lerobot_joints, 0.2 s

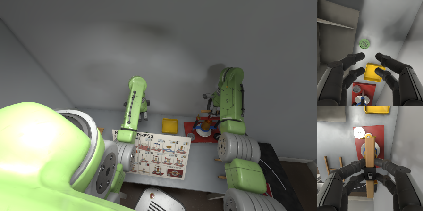R joints -16 41 31 38 125 141 115, 641 -39 270, 0 -1 -100, 90 44 0, 12, tips 18 -14 146, 18 15 146, -18 17 146, -18 -17 146. L joints 20 -26 84 56 63 -151 -102, 441 327 229, 0 0 -100, 82 57 0, 21, tips 19 18 147, 18 -19 147, -18 -19 147, -18 19 147. Torso joints 813. Base. Head 28 50. Camera 102 37 855, 56 30 -77, 47 -88 0
{"right_j1.pos": -15.9, "right_j2.pos": 40.6, "right_j3.pos": 31.4, "right_j4.pos": 37.8, "right_j5.pos": 124.7, "right_j6.pos": 141.2, "right_j7.pos": 115.1, "right_grip.pos": 10, "right_thumb_x.pos": 18.3, "right_thumb_y.pos": -13.9, "right_thumb_z.pos": 146.3, "right_index_x.pos": 18.4, "right_index_y.pos": 14.5, "right_index_z.pos": 146.1, "right_middle_x.pos": -18.4, "right_middle_y.pos": 16.8, "right_middle_z.pos": 145.9, "right_ring_x.pos": -18.4, "right_ring_y.pos": -17.5, "right_ring_z.pos": 146.2, "left_j1.pos": 19.9, "left_j2.pos": -25.9, "left_j3.pos": 83.7, "left_j4.pos": 56.5, "left_j5.pos": 63.2, "left_j6.pos": -151.4, "left_j7.pos": -101.8, "left_grip.pos": 17, "left_thumb_x.pos": 18.7, "left_thumb_y.pos": 18.2, "left_thumb_z.pos": 146.7, "left_index_x.pos": 18.4, "left_index_y.pos": -18.8, "left_index_z.pos": 146.6, "left_middle_x.pos": -18.4, "left_middle_y.pos": -18.9, "left_middle_z.pos": 146.7, "left_ring_x.pos": -18.4, "left_ring_y.pos": 18.5, "left_ring_z.pos": 146.5, "t1.pos": 813.1, "forward.pos": 0.0, "left.pos": 0.0, "turn_left.pos": 0.0, "pan.pos": 27.9, "tilt.pos": 50.2}

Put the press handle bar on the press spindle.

{"right_j1.pos": -15.9, "right_j2.pos": 40.5, "right_j3.pos": 31.4, "right_j4.pos": 37.7, "right_j5.pos": 124.8, "right_j6.pos": 141.2, "right_j7.pos": 115.0, "right_grip.pos": 0, "right_thumb_x.pos": 18.3, "right_thumb_y.pos": -3.9, "right_thumb_z.pos": 142.3, "right_index_x.pos": 18.4, "right_index_y.pos": 0.5, "right_index_z.pos": 140.1, "right_middle_x.pos": -18.4, "right_middle_y.pos": 0.8, "right_middle_z.pos": 139.9, "right_ring_x.pos": -18.4, "right_ring_y.pos": -2.5, "right_ring_z.pos": 141.2, "left_j1.pos": 21.2, "left_j2.pos": -26.2, "left_j3.pos": 83.8, "left_j4.pos": 56.4, "left_j5.pos": 62.8, "left_j6.pos": -150.8, "left_j7.pos": -100.6, "left_grip.pos": 19, "left_thumb_x.pos": 18.7, "left_thumb_y.pos": 21.2, "left_thumb_z.pos": 146.8, "left_index_x.pos": 18.4, "left_index_y.pos": -20.8, "left_index_z.pos": 146.6, "left_middle_x.pos": -18.4, "left_middle_y.pos": -20.9, "left_middle_z.pos": 146.7, "left_ring_x.pos": -18.4, "left_ring_y.pos": 21.5, "left_ring_z.pos": 146.5, "t1.pos": 813.0, "forward.pos": 0.0, "left.pos": 0.0, "turn_left.pos": 0.0, "pan.pos": 27.8, "tilt.pos": 50.1}
